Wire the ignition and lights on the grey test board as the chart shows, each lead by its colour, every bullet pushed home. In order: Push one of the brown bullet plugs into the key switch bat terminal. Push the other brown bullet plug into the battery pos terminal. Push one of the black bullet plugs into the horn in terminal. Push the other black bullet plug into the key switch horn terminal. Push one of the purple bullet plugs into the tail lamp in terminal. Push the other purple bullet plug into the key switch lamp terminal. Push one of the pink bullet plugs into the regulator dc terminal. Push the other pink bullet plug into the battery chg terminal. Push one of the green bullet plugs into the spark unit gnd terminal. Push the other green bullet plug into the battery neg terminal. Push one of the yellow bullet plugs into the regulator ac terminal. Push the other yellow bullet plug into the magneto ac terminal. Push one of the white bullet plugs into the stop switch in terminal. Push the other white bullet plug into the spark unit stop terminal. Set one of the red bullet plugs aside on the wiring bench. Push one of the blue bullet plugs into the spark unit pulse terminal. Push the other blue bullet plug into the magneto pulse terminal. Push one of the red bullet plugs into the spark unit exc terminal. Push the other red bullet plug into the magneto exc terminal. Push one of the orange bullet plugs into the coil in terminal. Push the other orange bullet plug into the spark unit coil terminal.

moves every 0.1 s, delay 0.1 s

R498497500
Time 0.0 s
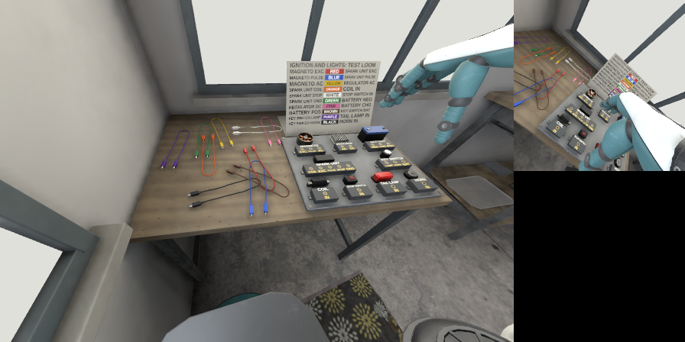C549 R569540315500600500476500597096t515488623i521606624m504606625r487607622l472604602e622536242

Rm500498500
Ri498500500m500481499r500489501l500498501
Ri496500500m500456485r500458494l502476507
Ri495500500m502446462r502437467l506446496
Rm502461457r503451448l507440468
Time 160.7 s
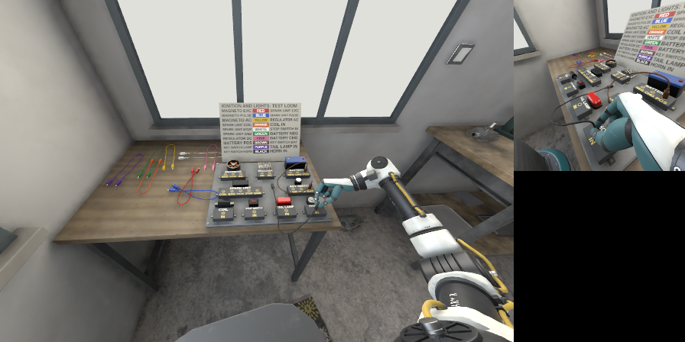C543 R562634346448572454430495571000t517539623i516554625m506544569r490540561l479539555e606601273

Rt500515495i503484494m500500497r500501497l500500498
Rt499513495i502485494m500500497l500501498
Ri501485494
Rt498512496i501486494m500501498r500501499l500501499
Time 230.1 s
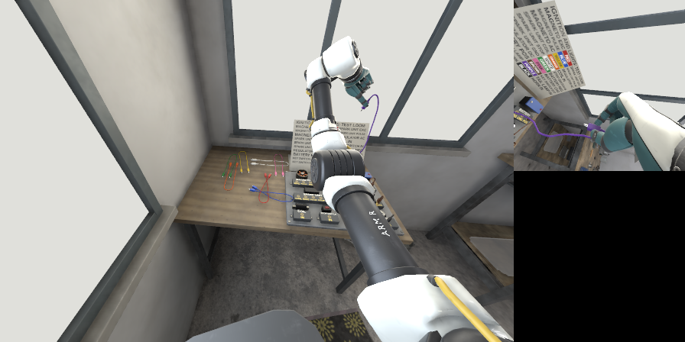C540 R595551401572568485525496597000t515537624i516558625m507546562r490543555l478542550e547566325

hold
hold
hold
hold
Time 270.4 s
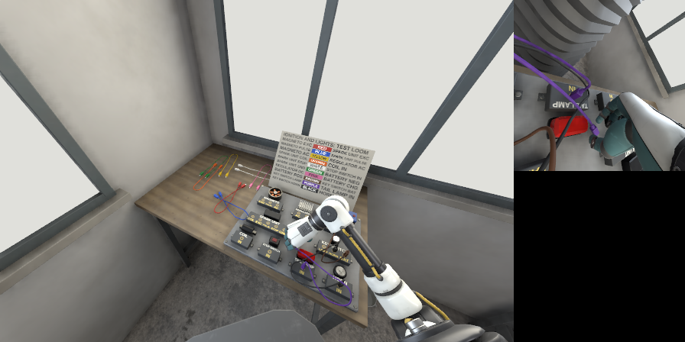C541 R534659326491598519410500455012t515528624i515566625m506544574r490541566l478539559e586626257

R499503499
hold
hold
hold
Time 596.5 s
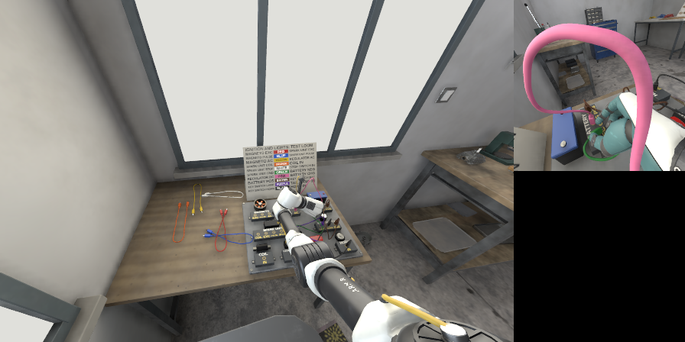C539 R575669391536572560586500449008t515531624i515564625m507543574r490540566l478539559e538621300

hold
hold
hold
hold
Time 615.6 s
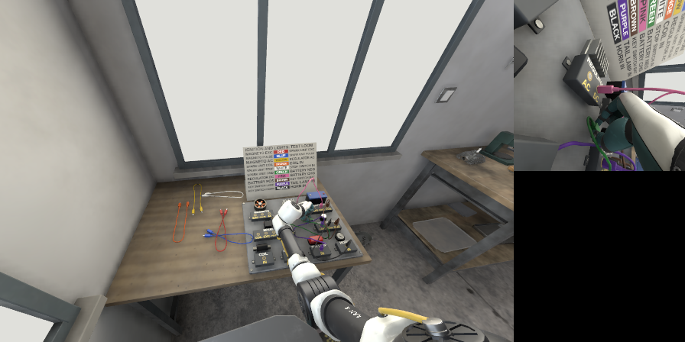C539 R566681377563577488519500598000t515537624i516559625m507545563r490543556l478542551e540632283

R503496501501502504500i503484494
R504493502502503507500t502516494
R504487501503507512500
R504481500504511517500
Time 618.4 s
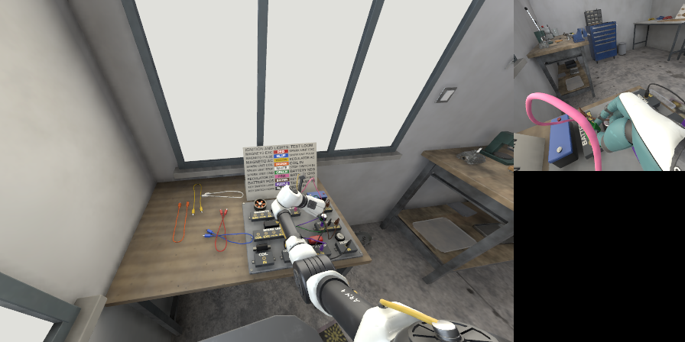C539 R574663386536572560586500449000t515537624i517559625m507545563r490543556l478542551e539626293

R503514511
R502511509
R502509507
R501506506
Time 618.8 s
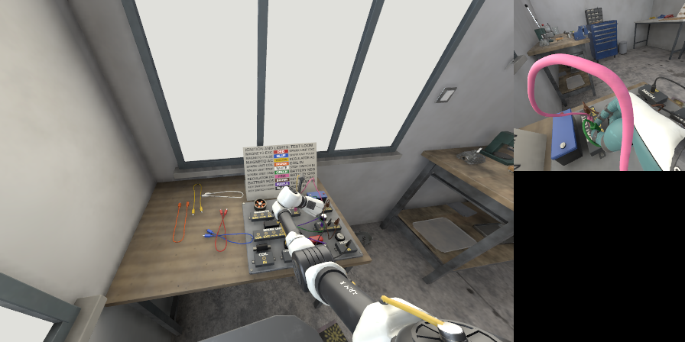C539 R575668390536572560586500449000t515537624i517559625m507545563r490543556l478542551e538622298

hold
R501502504
hold
hold
hold
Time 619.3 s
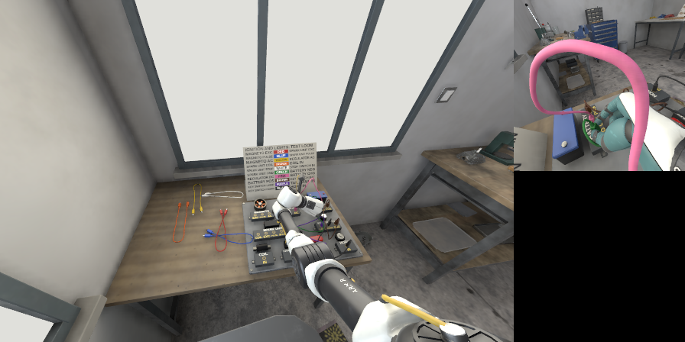C539 R575668391535572560586500449000t515537624i517559625m507545563r490543556l478542551e538621300

R501504503
R501505504
R501507505
R501508506
R501508505
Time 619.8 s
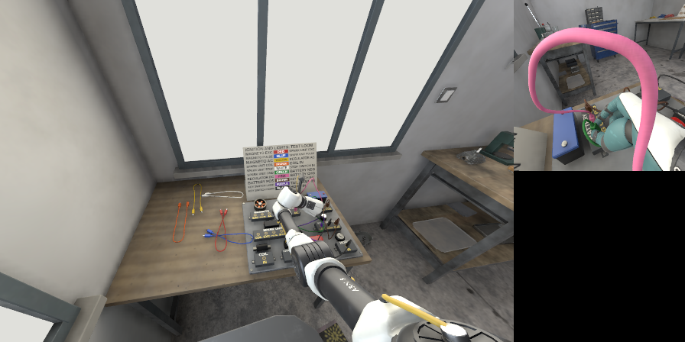C539 R575669391536572560586500449000t515537624i517559625m507545563r490543556l478542551e538620301

R501506504
R500506503
R500505503
R500504503
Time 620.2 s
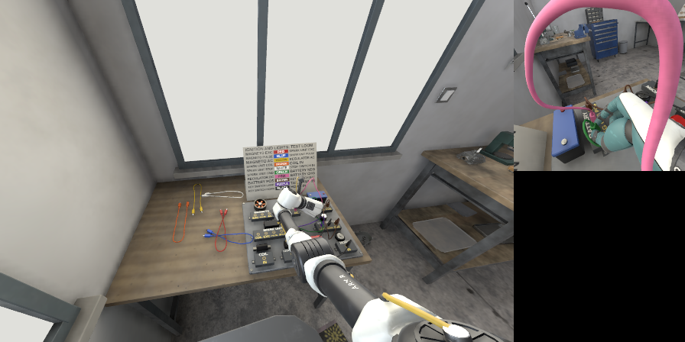C539 R575671392536572560586500449000t515537624i517559625m507545563r490543556l478542551e538619302

hold
hold
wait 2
R501503503
R501504503
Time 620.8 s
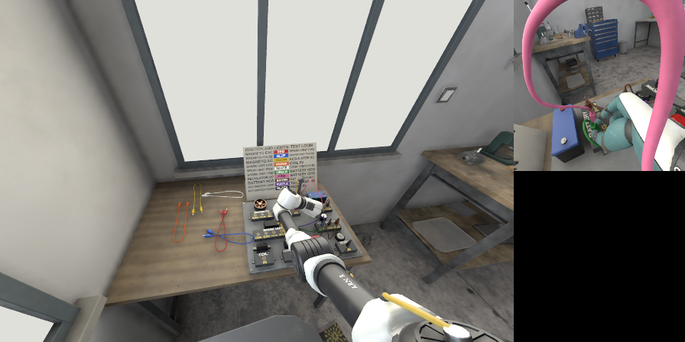C539 R575672392535572560586500449000t515537624i517559625m507545563r490543556l478542551e538618302

hold
hold
R500505501t502518494i502482493
R499505500499500499500t502519493i502481492
R498506499t502520492i502480492
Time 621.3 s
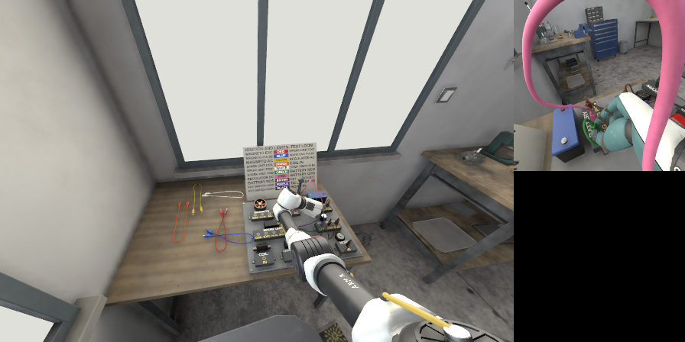C539 R575672392535572560586500449000t515537624i517559625m507545563r490543556l478542551e538618302

R498508498499500498500
R498508498499500499500
R498508499
hold
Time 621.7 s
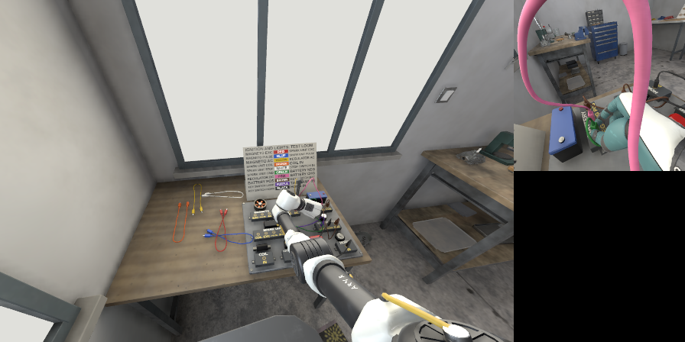C539 R575672391537571560586498449000t516538624i517559625m507545563r490543556l478542551e537619302

hold
R500507501
hold
hold
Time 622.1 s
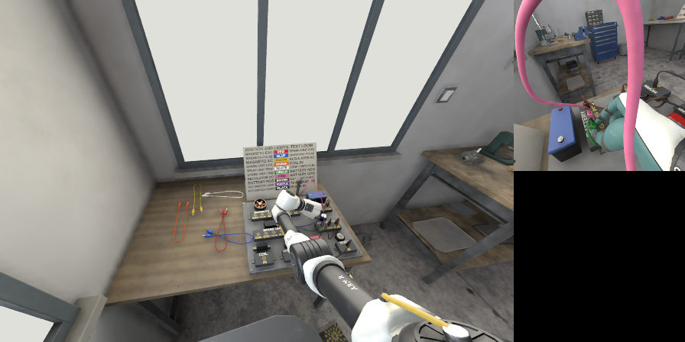C539 R575672391537571560586498449000t516538624i517559625m507545563r490543556l478542551e537619302

R499508501t502526488i504473487
R498509502t503528487i505472486
R498510502
R498511501
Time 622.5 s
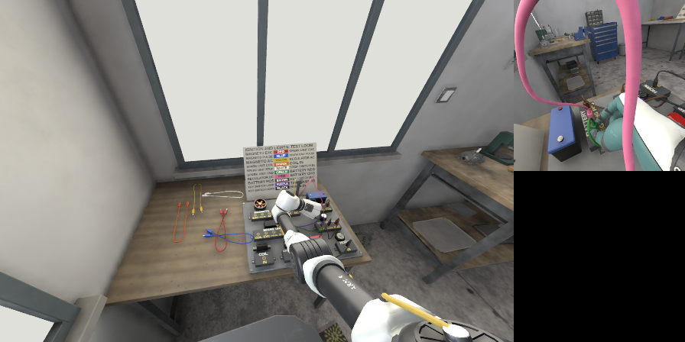C539 R574673391538571560586498449000t516538624i516559625m507545563r490543556l478542551e537619302

hold
hold
hold
R499510502t502531485i506469484
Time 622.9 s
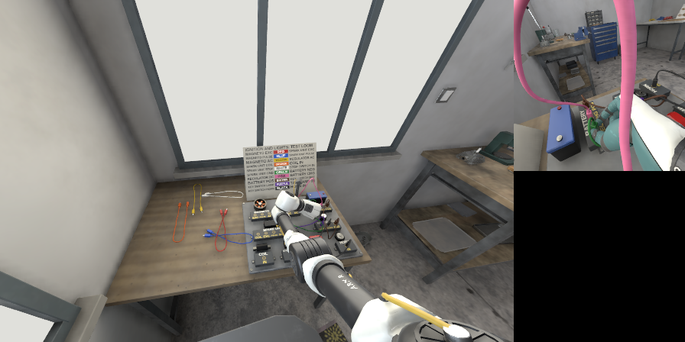C539 R574673391538571560586498449000t517538624i516559625m507545563r490543556l478542551e537619302

Rt503533483i507467482
R499511503t503534482i507466481
hold
R499511503
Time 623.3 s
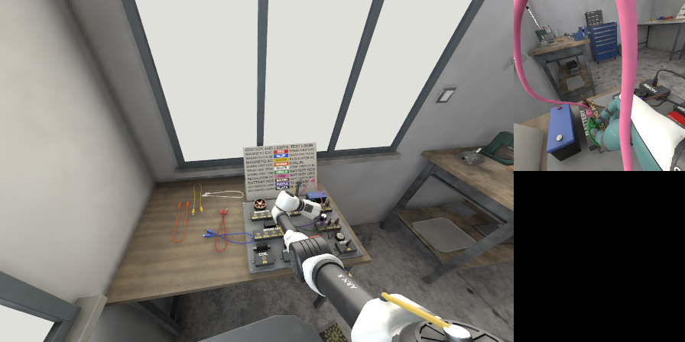C539 R574673391538571560586498449000t518539624i516559625m507545563r490543556l478542551e537618303

R499512503
hold
hold
hold
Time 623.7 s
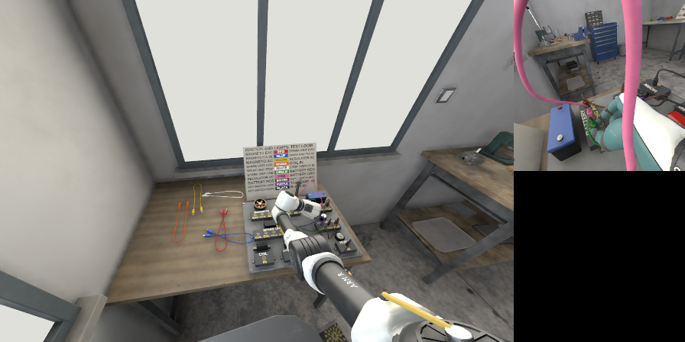C539 R574673391538571560586498449000t518539624i516559625m507545563r490543556l478542551e536618304

R500509502t502530485i506469484
R500507501t501526488i505472487
R501506501t501524489i505474488
R501504501t500523490i504476489
Rt500522491i504477490
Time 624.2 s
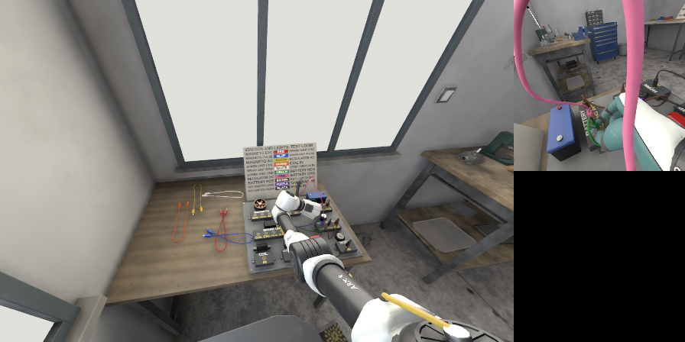C539 R575673391537571559586498449000t517538624i516559625m507545563r490543556l478542551e537619302

Rt500521492i503478491
Rt500520492
Ri496481492
Ri489487494
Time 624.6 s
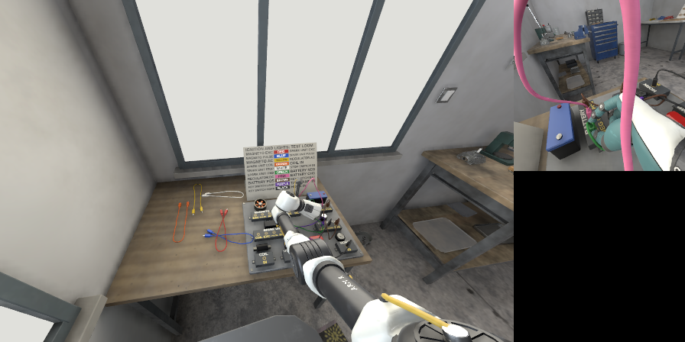C539 R574673390537572559586498449000t512539623i529553624m507545563r490543556l478542551e537619301

Rt507519493i491487494
Ri497484493
hold
hold
